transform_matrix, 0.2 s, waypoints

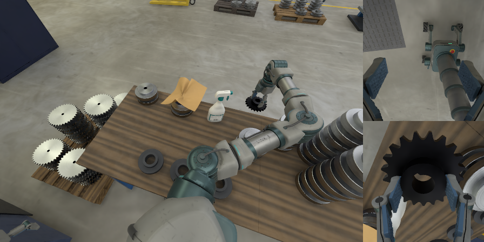R -102 -784 232, -1 1 -100, -71 71 1, 60. L 465 227 228, 0 0 -100, 0 -100 0, 96. Base. Head -63 55. Camera 17 -71 863, 26 -51 -82, -89 -46 0
right matrix: -0.709 -0.705 -0.008 -0.102 -0.706 0.709 0.008 -0.784 0.000 0.012 -1.000 0.232; gripper: 0.060
left matrix: 1.000 -0.002 -0.001 0.465 -0.002 -1.000 0.000 0.227 -0.001 0.000 -1.000 0.228; gripper: 0.096
base: 0.000 0.000 0.000
head: -1.092 0.961

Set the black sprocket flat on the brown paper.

right matrix: -0.708 -0.706 -0.010 -0.074 -0.706 0.708 0.002 -0.798 0.005 0.008 -1.000 0.277; gripper: 0.050
left matrix: 1.000 -0.003 -0.002 0.465 -0.003 -1.000 -0.001 0.228 -0.002 0.001 -1.000 0.228
head: -1.091 0.960
